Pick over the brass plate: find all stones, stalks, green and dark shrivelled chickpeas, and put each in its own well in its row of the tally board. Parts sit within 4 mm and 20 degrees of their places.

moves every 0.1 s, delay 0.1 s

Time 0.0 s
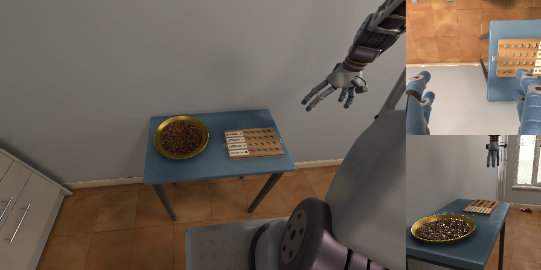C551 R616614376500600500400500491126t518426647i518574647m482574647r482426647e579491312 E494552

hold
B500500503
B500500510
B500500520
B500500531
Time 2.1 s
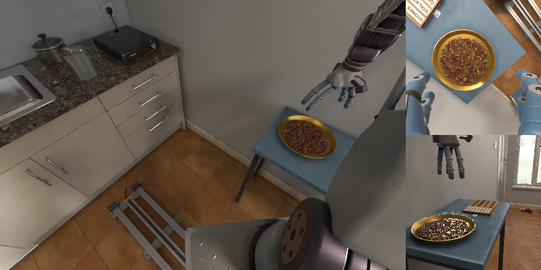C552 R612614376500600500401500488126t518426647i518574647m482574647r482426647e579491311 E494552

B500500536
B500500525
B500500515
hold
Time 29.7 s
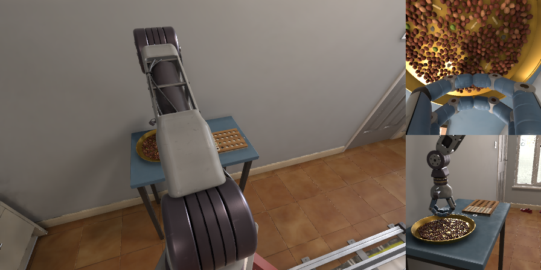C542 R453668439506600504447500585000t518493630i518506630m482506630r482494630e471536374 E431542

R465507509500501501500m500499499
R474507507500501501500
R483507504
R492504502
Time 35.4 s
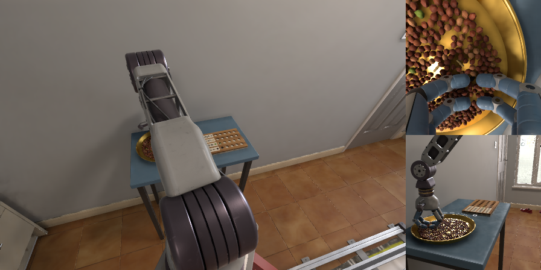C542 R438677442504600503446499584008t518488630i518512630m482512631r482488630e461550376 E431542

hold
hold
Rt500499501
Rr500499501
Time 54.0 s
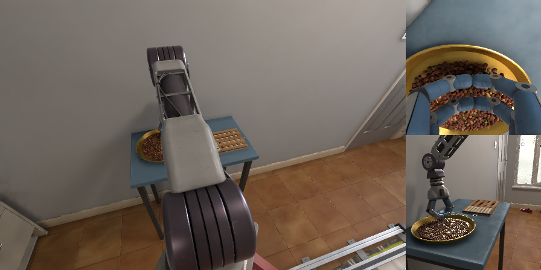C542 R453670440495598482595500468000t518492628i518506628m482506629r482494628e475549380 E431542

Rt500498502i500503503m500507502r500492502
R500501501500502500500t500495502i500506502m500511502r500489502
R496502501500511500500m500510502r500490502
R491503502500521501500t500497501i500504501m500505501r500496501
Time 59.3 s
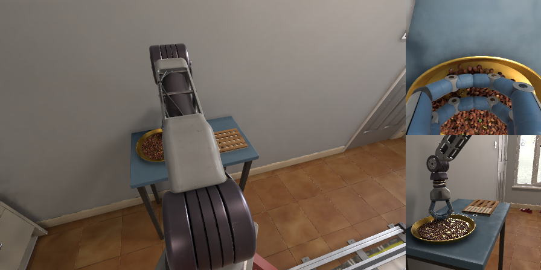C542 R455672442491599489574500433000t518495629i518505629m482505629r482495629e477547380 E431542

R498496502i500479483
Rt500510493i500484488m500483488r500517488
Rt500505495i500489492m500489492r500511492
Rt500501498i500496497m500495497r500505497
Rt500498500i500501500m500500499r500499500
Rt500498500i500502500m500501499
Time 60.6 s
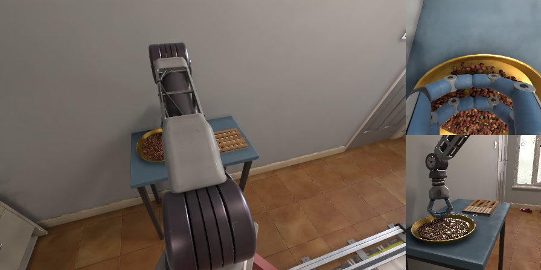C542 R454671442491599489574500433000t518494628i518505628m482506629r482494629e477546380 E431542

Rt500501499i500495497m500495497r500504497
Rt500497501i500502501m500502501r500498501
Rt500497501i500503501r500497501
hold
Ri500500499r500500499
Rt500496502i500505502m500505502r500495502
Rt500500502i500501502m500501502r500499502
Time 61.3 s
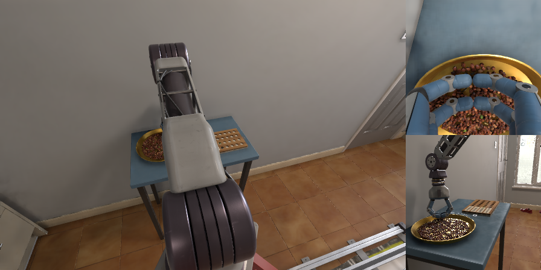C542 R454671442491599489574500433000t518491629i518507629m482507629r482492629e477546380 E431542

Rt500502501i500500502m500499501r500500502
Rt500504500
Rt500504500i500497500m500497500r500503500
Rt500503500i500497500m500498500r500504500
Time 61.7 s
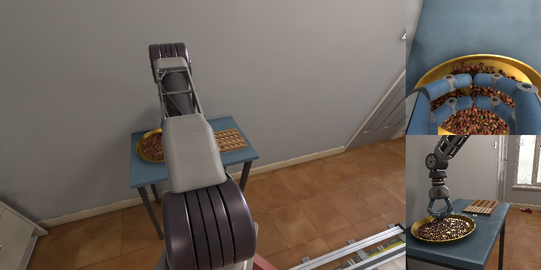C542 R454671442491599489574500433002t518491631i518509631m482508631r482490631e477546380 E431542

Rt500504497i500493496m500494496r500507496
Rt500510492i500484488m500484488r500516488
Rm500484489r500515489
Rt500505497i500491495m500491495r500508495
Rt500499500i500498499m500498499r500501499
Ri500499500m500500501r500499500
Rt500499500i500500499m500501500
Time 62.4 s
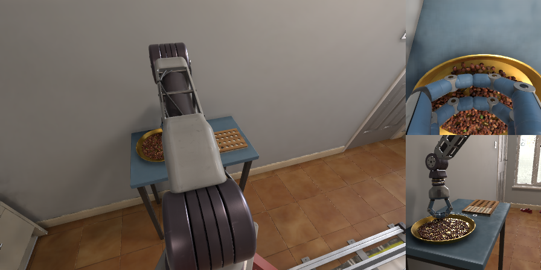C542 R454671442491599489574500433000t518493630i518506630m482505629r482493629e477546380 E431542

Ri500500499m500500499
Rm500499499
Rt500501499i500498499m500498499r500503499
Rt500507495i500489493m500489493r500512493
Rt500513491i500481486m500481486r500519486
R499500500500499500500t500513490i500481485m500480485r500519485
R499500500500494500500t500506494i500489491m500489491r500511491
R499500500499487500500t500497500i500502499m500502499r500499499
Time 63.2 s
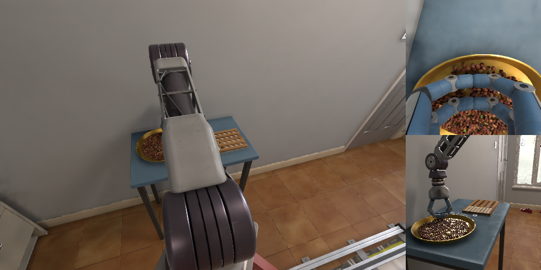C542 R454671442491599489575500434000t518495628i518505628m482505628r482494628e477546380 E431542

R499499499498478501500t500491502i500509502m500509502r500492502
R498499499497473501500i500510503m500510503r500491503
R498498500498476501500i500507503r500493502
R498499501498482501500t500499501m500503501r500497501
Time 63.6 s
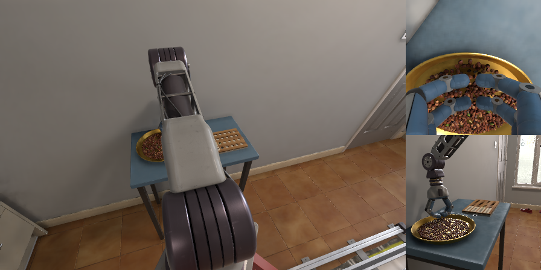C542 R454671442494598483593499463010t518487630i518512630m482512630r482487630e475549380 E431542

R499500501499488500500i500500501m500500501r500500501
R499501500500494500500t500501500i500499500m500499500r500501500
R499499500500498500500t500501500m500498500r500502500
Rt500502500i500498500
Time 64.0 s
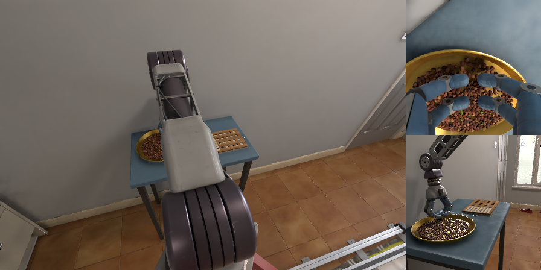C542 R453670442496598482597499477011t518487630i518513631m482514631r482486631e474551380 E431542

hold
Rm500499500r500501500
hold
Rt500501500i500499500m500499500r500501500
Rr500501500
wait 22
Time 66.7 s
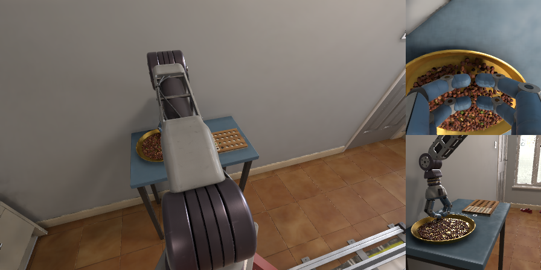C542 R453670442497598482597499477006t518489630i518511631m482511630r482489631e474552380 E431542

hold
hold
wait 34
R500505500
R500510499
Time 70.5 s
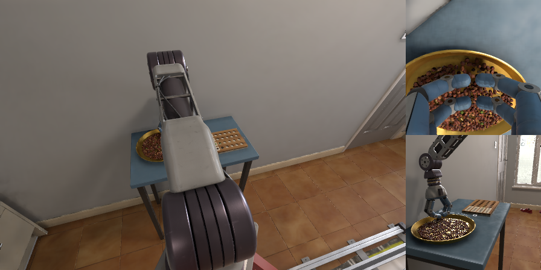C542 R453670442497598482597499477006t518489630i518511631m482511630r482489631e474552380 E431542

R501512499500500501500
R501510500
R500508500
R499506500
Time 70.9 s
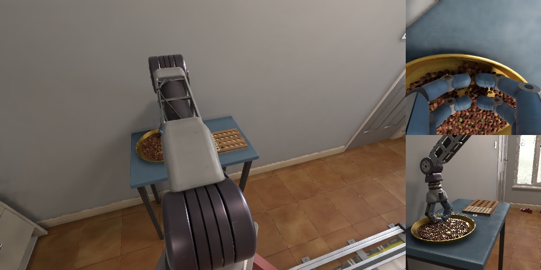C542 R453675442496598481597500477006t518489630i518511631m482511630r482489631e474555381 E431542

R500504500
R500503500
hold
R500502499i500501501
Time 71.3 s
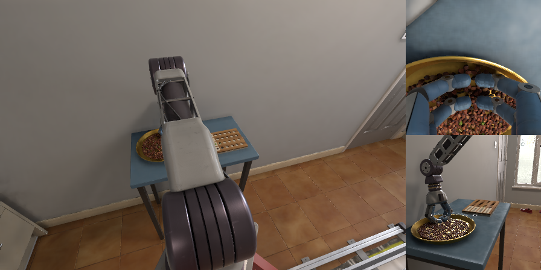C542 R453676442496598482597500477005t518489630i518510630m482511630r482489630e474556381 E431542

Rt500499501
hold
hold
hold
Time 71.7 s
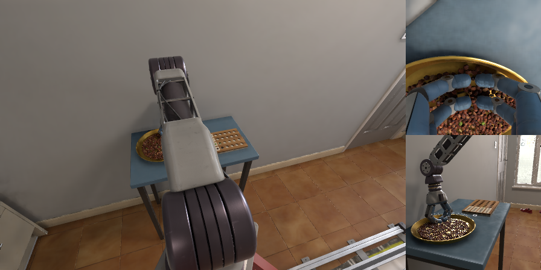C542 R453676442496598482597500477005t518490630i518510630m482511630r482489630e474556381 E431542

Ri500502501
hold
hold
hold
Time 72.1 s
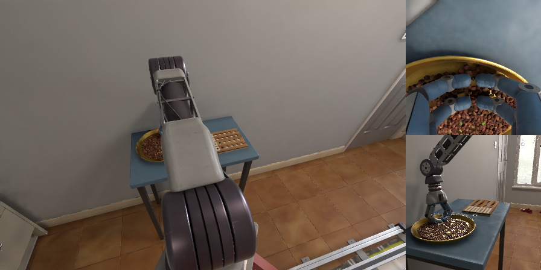C542 R453676442496598482597500477005t518490630i518511630m482511630r482489630e474556381 E431542

hold
Rt500498502i500501502
hold
hold
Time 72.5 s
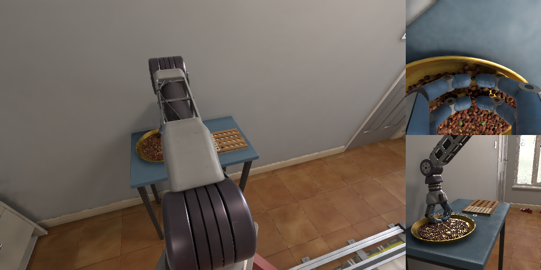C542 R453676442496598482597500477006t518489630i518511630m482511630r482489630e474556381 E431542

hold
Ri500502501
hold
hold
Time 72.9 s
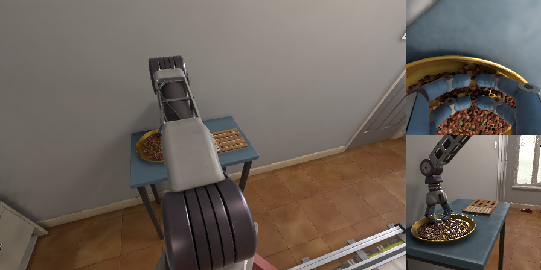C542 R453676442496598482597500477006t518489631i518511631m482511630r482489630e474556381 E431542

hold
hold
hold
hold
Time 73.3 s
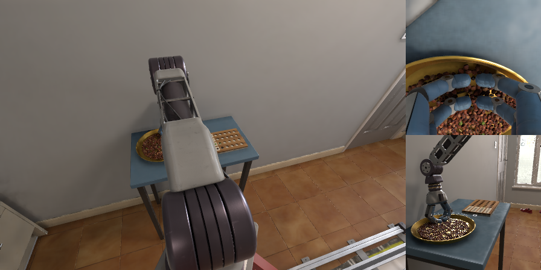C542 R453676442496598482597500477006t518489631i518511631m482511630r482489631e474556381 E431542

hold
hold
hold
Rt500498501
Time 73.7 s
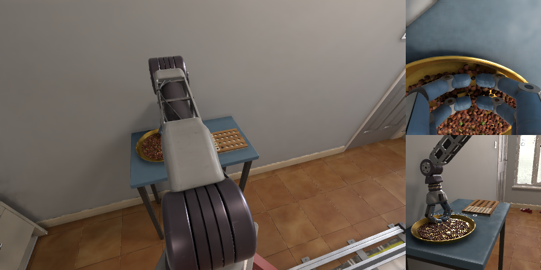C542 R453676442496598482597500477006t518489631i518511631m482511630r482489631e474556381 E431542

hold
Rt500498502
Rt500498502
hold
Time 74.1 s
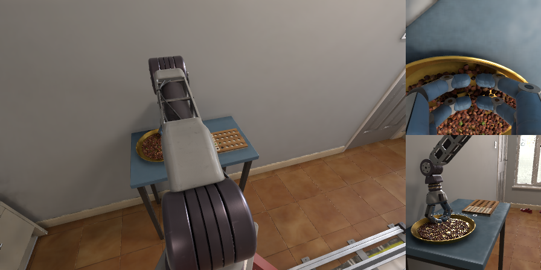C542 R453676442496598482597500477006t518489631i518511631m482511630r482489630e474556381 E431542

Ri500501501
Rt500503500i500496500m500496500r500504500
Rt500505500i500495500m500495500r500505500
Ri500495500r500505500
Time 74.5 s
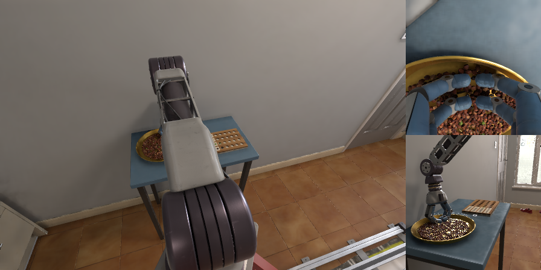C542 R453676442496598482597500477003t518490630i518510631m482510630r482490631e474556381 E431542

Rt500499500i500501500m500495500r500505500
Rm500495500r500505500
Rm500495500r500506500
Rm500494499r500506499
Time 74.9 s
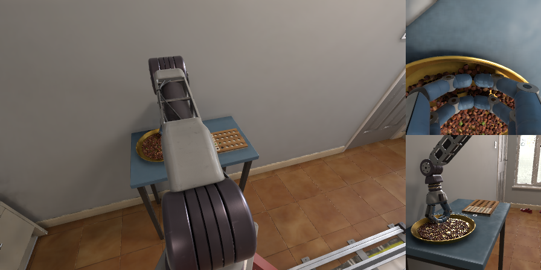C542 R453676442496598482597500477003t518491630i518509630m482506632r482494632e474556381 E431542

Rt500501500i500498499m500496497r500504497
Rt500504499i500494498m500493495r500507495
hold
Rr500507495
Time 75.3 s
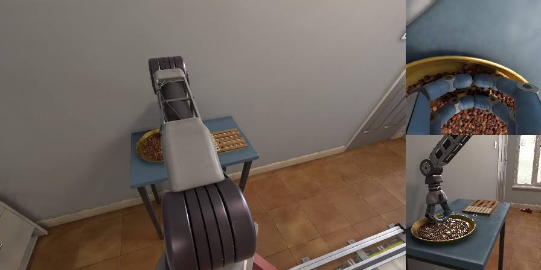C542 R453676442496598482597500477001t518492630i518508630m482506632r482495632e474556381 E431542

Rm500493496
hold
hold
R501499500
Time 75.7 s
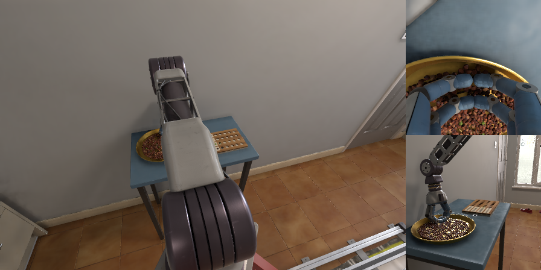C542 R453676442496598482597500477001t518492630i518508630m482506631r482495631e474556381 E431542

R501495500
R500492499
R500489499
R500488500
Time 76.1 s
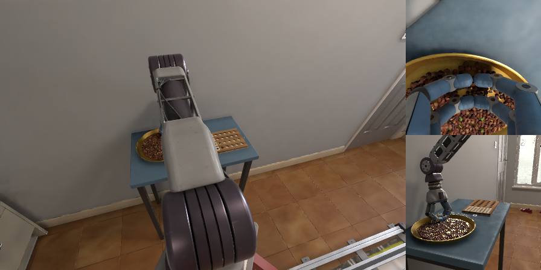C542 R453674442496598482597500477001t518492631i518508631m482506631r482495631e474554381 E431542

R500488501
R500493500
R500497500
hold
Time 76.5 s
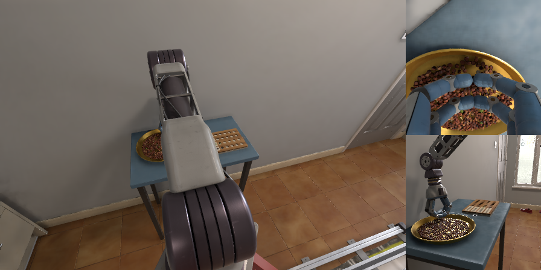C542 R453670442496598482597500477001t518492631i518508631m482506631r482495631e475551380 E431542

hold
R507498498500499500500
R516495495500497500500
R527493491500495500500
R535494488499494500500
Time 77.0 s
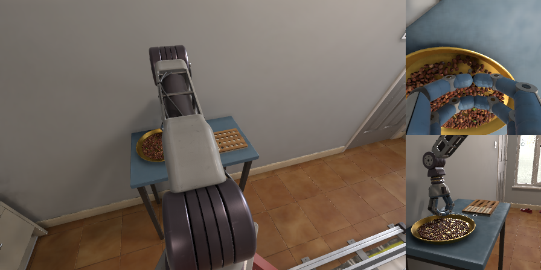C542 R458668440496598482598500480001t518492631i518508631m482506631r482495631e476548380 E431542

R543494486499494500500
R546495485500493499500
R548496485500493499500
R549498485500493500500
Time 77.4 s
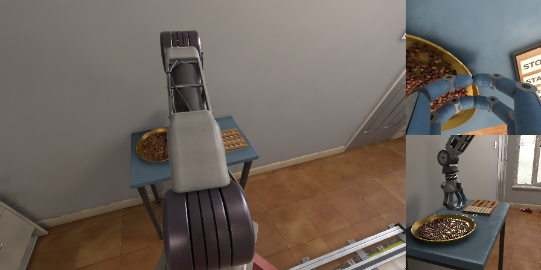C542 R474666435498598481599500489001t518492631i518508631m482506631r482495631e486539379 E431542

R550499484500493500500
R549499484499493499500
R548501484499493499500
R549501485500493500500
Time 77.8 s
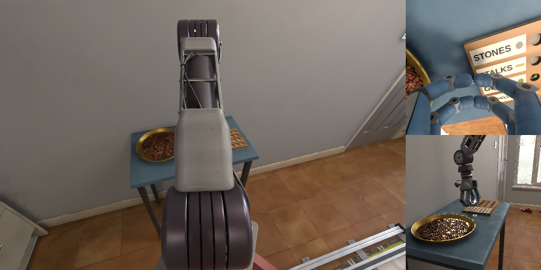C542 R499666427501598480600500501001t518492631i518508631m482506631r482495631e498532378 E431542

R549502485500493500500
R548504484500494499500
R547506485500494499500
R545507486500493499500
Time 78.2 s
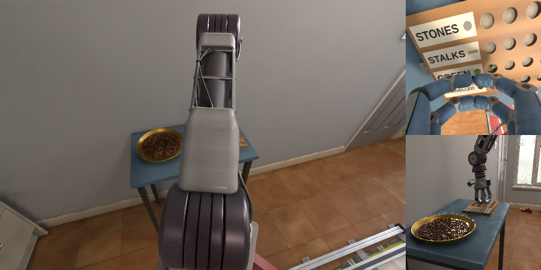C542 R517667421502598481600500510001t518492631i518508631m482506631r482495631e510529376 E431542

R536509488499494499500
R526510492500496500500
R516509496500497500500
R508506497
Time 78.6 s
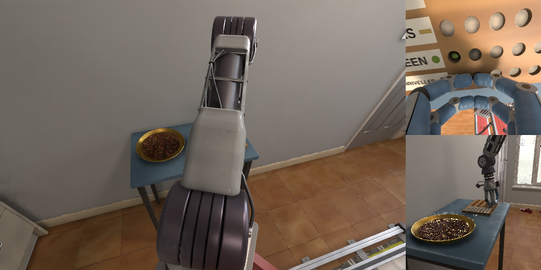C542 R534671415504598481598500518001t518492631i518508631m482506631r482495631e520530375 E431542

R502504499
hold
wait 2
Rt500502499i500497498m500496498r500504498
Rt500500501i500499500m500499500r500501500
